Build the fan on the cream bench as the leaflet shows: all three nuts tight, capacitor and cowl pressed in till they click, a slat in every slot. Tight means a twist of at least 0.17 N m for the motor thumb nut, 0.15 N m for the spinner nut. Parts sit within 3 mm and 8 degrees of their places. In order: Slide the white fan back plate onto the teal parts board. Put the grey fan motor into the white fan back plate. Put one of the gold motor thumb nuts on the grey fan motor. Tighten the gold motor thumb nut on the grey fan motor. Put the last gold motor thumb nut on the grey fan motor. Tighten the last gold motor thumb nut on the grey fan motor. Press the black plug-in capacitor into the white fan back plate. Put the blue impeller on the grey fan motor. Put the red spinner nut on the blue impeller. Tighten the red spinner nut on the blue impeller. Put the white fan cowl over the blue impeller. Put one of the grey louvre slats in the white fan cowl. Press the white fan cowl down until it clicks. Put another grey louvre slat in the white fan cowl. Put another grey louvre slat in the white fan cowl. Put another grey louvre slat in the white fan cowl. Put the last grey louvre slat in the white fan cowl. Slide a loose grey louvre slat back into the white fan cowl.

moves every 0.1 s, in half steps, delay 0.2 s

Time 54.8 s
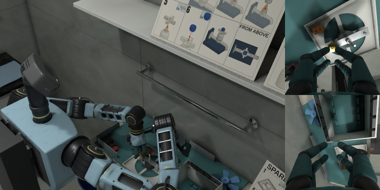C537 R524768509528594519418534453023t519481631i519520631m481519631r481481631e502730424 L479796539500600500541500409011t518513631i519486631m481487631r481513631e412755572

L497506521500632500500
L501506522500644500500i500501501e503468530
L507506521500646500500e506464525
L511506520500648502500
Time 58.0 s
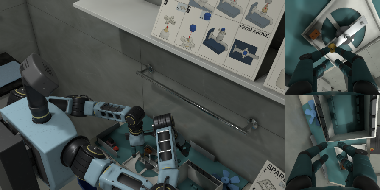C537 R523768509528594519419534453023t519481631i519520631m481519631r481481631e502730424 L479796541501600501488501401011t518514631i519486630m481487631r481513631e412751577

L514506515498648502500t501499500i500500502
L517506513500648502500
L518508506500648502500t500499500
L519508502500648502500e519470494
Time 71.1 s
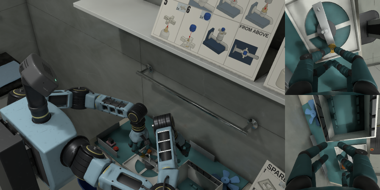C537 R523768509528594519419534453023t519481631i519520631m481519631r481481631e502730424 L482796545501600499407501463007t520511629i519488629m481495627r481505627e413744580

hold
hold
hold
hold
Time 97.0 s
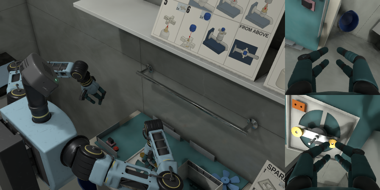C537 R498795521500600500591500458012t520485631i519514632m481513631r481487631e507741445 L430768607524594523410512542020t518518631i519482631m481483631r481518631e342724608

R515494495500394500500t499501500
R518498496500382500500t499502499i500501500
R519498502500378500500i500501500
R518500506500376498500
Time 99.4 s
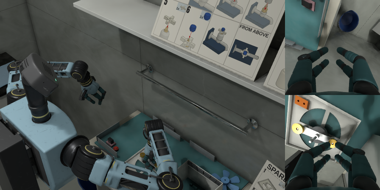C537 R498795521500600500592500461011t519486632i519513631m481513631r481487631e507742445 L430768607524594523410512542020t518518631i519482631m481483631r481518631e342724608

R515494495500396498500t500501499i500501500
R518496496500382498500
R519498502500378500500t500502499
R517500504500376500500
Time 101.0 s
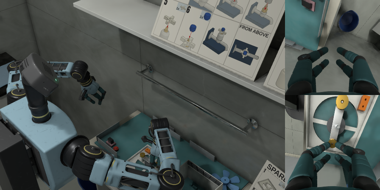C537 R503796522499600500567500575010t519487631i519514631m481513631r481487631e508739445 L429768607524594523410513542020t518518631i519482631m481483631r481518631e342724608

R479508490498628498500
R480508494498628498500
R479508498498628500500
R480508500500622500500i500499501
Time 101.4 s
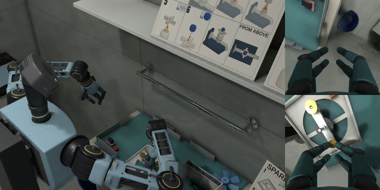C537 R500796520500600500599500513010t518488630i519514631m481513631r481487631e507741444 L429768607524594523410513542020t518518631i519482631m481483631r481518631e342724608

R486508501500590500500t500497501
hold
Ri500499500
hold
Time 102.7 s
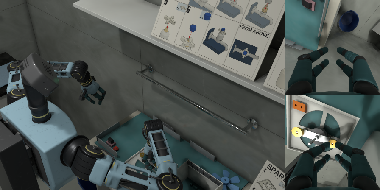C537 R498795521500600501591500458011t519486632i519513631m481513631r481487631e506742444 L430768607524594523410513542020t518518631i519482631m481483631r481518631e342724608

R513492495500406500500t500501499i500501500
R518496496500386500500t500502499i500501500
R518498500500380500500t500502499
R519500502500376500500
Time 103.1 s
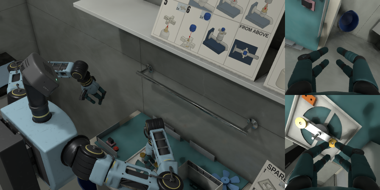C537 R500794520500600500600500499012t519485632i519514631m481513631r481487631e507741444 L429768607524594523410513542020t518518631i519482631m481483631r481518631e341724608

R518498506500376500500
R516500509500376500500
R513498513502376500500
R510498516502374500500
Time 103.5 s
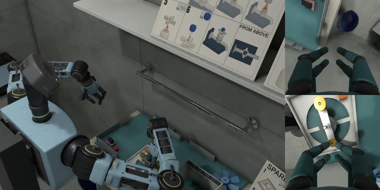C537 R503794521500600500577500564012t519486632i519514631m481513631r481487631e508739445 L430768607524594523410513542020t518518631i519482631m481483631r481518631e341724608

R507504513502396500500
R504514507500434498500
R500516500500490500500
R494512491500548500500
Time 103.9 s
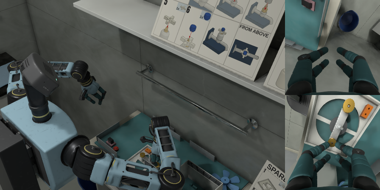C537 R505795524500600500528500596012t519486632i519514631m481513631r481487631e508739447 L430768607524594523410513542020t518518631i519482631m481483631r481518631e341724608

R491506486500592500500
R488506482500614500500
R484506485500624500500i500499500e497504488
R483506487500626500500
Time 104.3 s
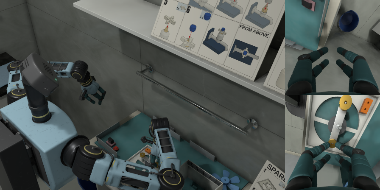C537 R504796522500600500560500580011t518486631i519514631m481513631r481487631e508739446 L430768607524594523410513542020t518518631i519482631m481483631r481518631e341724608

R479504490500628498500
R480504492500628500500
R479504497500628500500
R478506501498628500500i500499499
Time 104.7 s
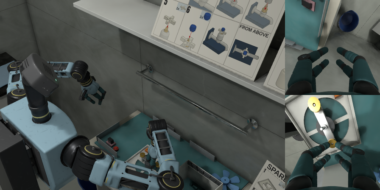C537 R501796520500600501598500522011t518487631i519514631m481513631r481487631e507740444 L430768607524594523410513542020t518518631i519482631m481483631r481518631e342724608

R482500502498606500500
R488492503498570500500
R496488501500514500500
R505488497500454500500i500499500
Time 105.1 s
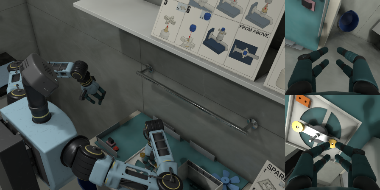C537 R498795521500600500593500463011t518486631i519514631m481513631r481487631e507742444 L430768607524594523410513542020t518518631i519482631m481483631r481518631e342724608

R513492495500410500500
R518496496500386500500i500500501
R518498500500378500500
R519498502500376500500
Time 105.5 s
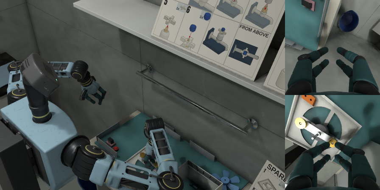C537 R500794520500600500600500498011t519486631i519513631m481513631r481487631e507741444 L430768607524594523410513542020t518518631i519482631m481483631r481518631e341724608

R518500506500374500500
R516500509502374500500
R513498513502374500500
R509498514502376500500
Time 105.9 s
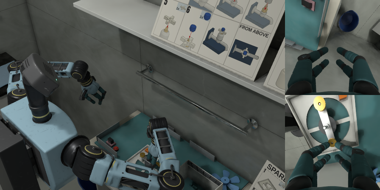C537 R503794521500600500577500564011t519486631i519513631m481513631r481487631e508739445 L430768607524594523410513542020t518518631i519482631m481483631r481518631e341724608

R507504513500396500500
R502514508500434500500
R500516500500490498500
R496512491500548498500
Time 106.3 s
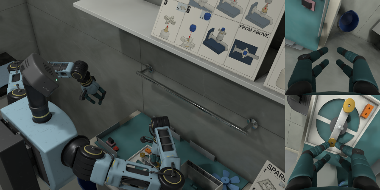C537 R504795524499600500527500596011t519486631i519513631m481513631r481487631e508739447 L430768607524594523410513542020t518518631i519482631m481483631r481518631e341724608

R493506485500592500500
R488506484500614500500
R484506485500624500500i500500499
R483506487500626498500
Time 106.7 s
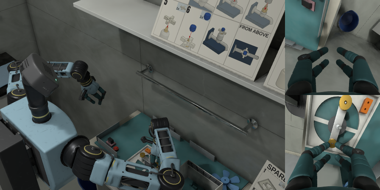C537 R504796522500600500560500580011t518487631i519514631m481513631r481487631e508739446 L429768607524594523410513542020t518518631i519482631m481483631r481518631e342724608

R479506490500628500500
R480506492500628500500
R479506497500628500500
R480504500498628498500
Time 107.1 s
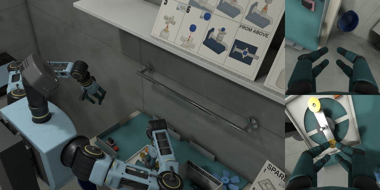C537 R501796520500600501598500522011t518487631i519514631m481513631r481487631e507741444 L429768607524594523410513542020t518518631i519482631m481483631r481518631e342724608

R482504502498608498500
R488504501500570500500
R494504499500534500500i500499501
hold
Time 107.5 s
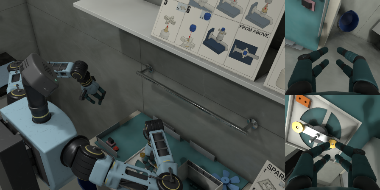C537 R498796521500600500593500462011t518487631i519514631m481513631r481487631e506743445 L429768607524594523410513542020t518518631i519482631m481483631r481518631e342724608

hold
hold
R500496498t501498500
R500488498498492500500
R505488497498460500500
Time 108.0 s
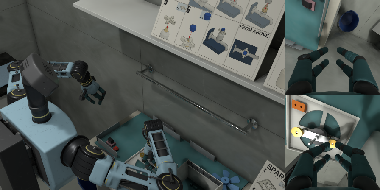C537 R498796521500600501591500458010t518487631i519514631m481513631r481487631e506743444 L429768607524594523410513542020t518518631i519482631m481483631r481518631e342724608

R509490496500422500500t500501500
R516496497500394500500
R518498498500382500500
R519498502500378500500
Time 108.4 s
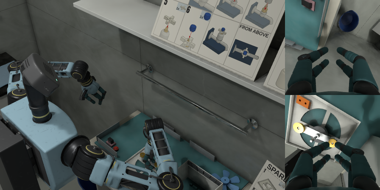C537 R499794521500600500598500483011t519486631i519513632m481513631r481487631e507742444 L430768607524594523410513542020t518518631i519482631m481483631r481518631e341724608

R517498504500376500500
R516498509500376500500
R515500511500374500500
R511500514502374500500
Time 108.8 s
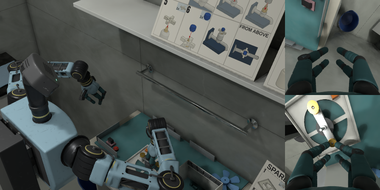C537 R502794521500600500587500549010t519487631i519513632m481513631r481487631e507740445 L430768607524594523410513542020t518518631i519482631m481483631r481518631e341724608

R509500514502382500500
R505508511500414500500
R503516503500460500500
R497514495500520500500
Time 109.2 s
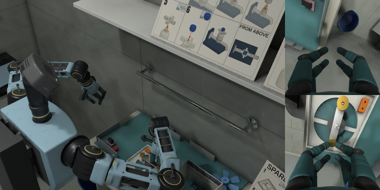C537 R504794523500600500536500593010t519487631i519513632m481513631r481487631e508739447 L430768607524594523410513542020t518518631i519482631m481483631r481518631e341724608

R493508487500572500500
R490506484500606500500i500501499
R486506485500622500500t500499501
R484506485500626500500
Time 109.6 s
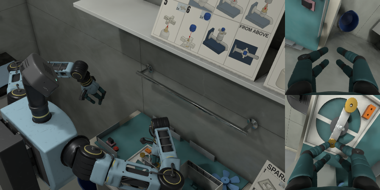C537 R504796523500600500546500589010t519487631i519513632m481513631r481487631e508740446 L429768607524594523410513542020t518518631i519482631m481483631r481518631e342724608

R481506488500628498500e498504492
R480506492500628498500
R478506495498628500500t500498501
R479506498498628500500
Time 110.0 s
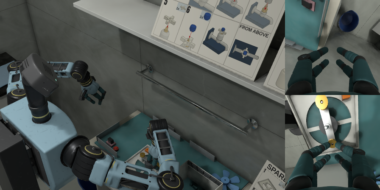C537 R502796521500600501592500538010t518488631i519514631m481513631r481487631e507740444 L429768607524594523410513542020t518518631i519482631m481483631r481518631e342725608

R480504500498622500500
R486496501500588498500i500499501
R492490500500544498500t500497502
R502488498500482500500
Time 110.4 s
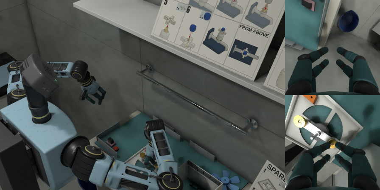C537 R498796521500600500596500471010t518488631i519514631m481513631r481487631e507742445 L429768607524594523410513542020t518518631i519482631m481483631r481518631e342725608

R509490496500430500500t500499500
R515494495500396500500t500501499
R518498498500380500500
R519498502500376500500
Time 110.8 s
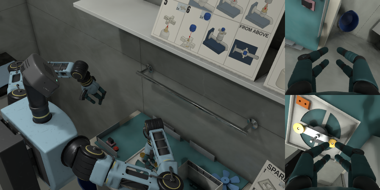C537 R499794521500600500598500482012t518485632i519513632m481513631r481487631e507741444 L430768607524594523410513542020t518518631i519482631m481483631r481518631e341725608

R517500504500374500500
R516498509500374500500
R515498511500374500500
R511498514500376500500
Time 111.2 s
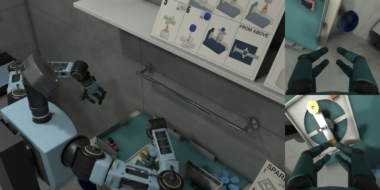C537 R502794521500600500587500549011t518486631i519513632m481513631r481487631e508739445 L430768607524594523410513542020t518518631i519482631m481483631r481518631e342725608

R509500514500382500500
R505508511500414500500
R503516503502458500500
R497516495502520500500
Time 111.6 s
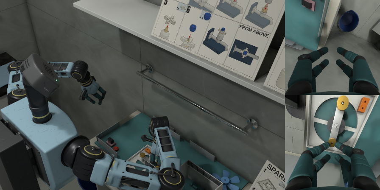C537 R504794523500600500536500593011t518486631i519513632m481513631r481487631e508739447 L430768607524594523410512542020t518518631i519482631m481483631r481518631e342725608

R493510487500572500500
R490506484500606500500
R486506485500622500500i500500499
R484506485500626498500i500500499
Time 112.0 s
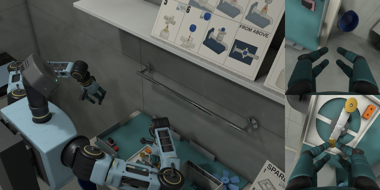C537 R504796523500600500546500589010t518487631i519513632m481513631r481487631e508739446 L429768607524594523410513542020t518518631i519482631m481483631r481518631e342725608

R481506488500628498500t501500500
R480506492500628500500
R478506495500628500500t501499501
R479506498500628500500
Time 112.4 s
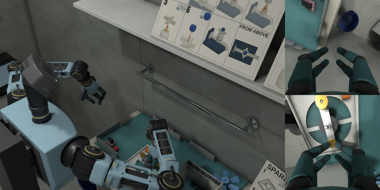C537 R502796521500600501592500538011t518487630i519514631m481513631r481487631e507741444 L429768607524594523410513542020t518518631i519482631m481483631r481518631e342725608

R480504502498622500500
R484506503498588500500
R492506502498550500500
Rt501498502
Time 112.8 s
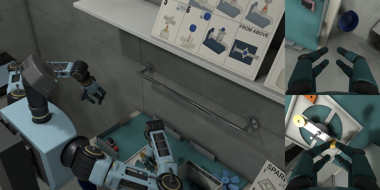C537 R498796520500600501596500471010t518487631i519514631m481513631r481487631e506743444 L429768607524594523410513542020t518518631i519482631m481483631r481518631e342725608

hold
Rt501497502i500499501
hold
R500506498
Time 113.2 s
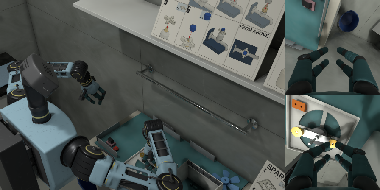C537 R498796521500600500591500458010t519488631i519514631m481513631r481487631e506743445 L429768607524594523410513542020t518518631i519482631m481483631r481518631e342725608

R500502498t501496501i500499500
R500492498500500500500
R502488500500478500500
R507488496500440500500t500498500
